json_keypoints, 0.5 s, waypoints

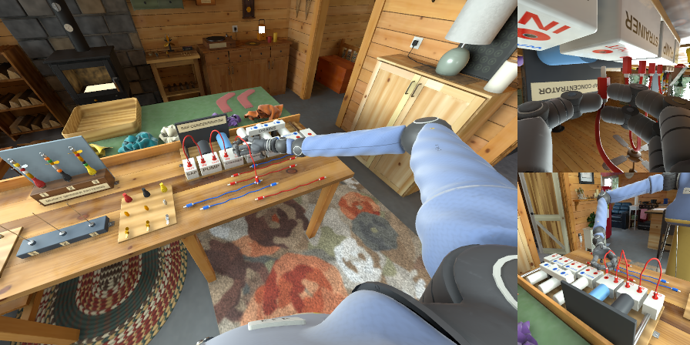R 943 -120 135, 55 80 -22, -82 58 5, 1, tips 0 -14 160, 15 13 162, -15 7 158. Base. Head -16 46. Camera 119 -14 761, 67 -20 -71, -28 -96 0
{"arm": {"points": [876.3, -216.7, 161.9, 951.3, -126.5, 134.7, 934.1, -114.4, 135.6], "thumb": [0.0, -13.5, 160.4], "index": [15.2, 13.1, 162.1], "middle": [-15.2, 6.9, 158.3]}, "base": [0.0, 0.0, 0.000], "head": [-0.279, 0.801]}

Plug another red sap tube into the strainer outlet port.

{"arm": {"points": [876.1, -221.6, 136.7, 951.9, -130.7, 114.8, 935.8, -119.1, 116.3], "thumb": [0.0, 10.3, 142.2], "index": [15.2, -9.1, 148.6], "middle": [-15.2, -6.8, 150.0]}, "head": [-0.276, 0.802]}
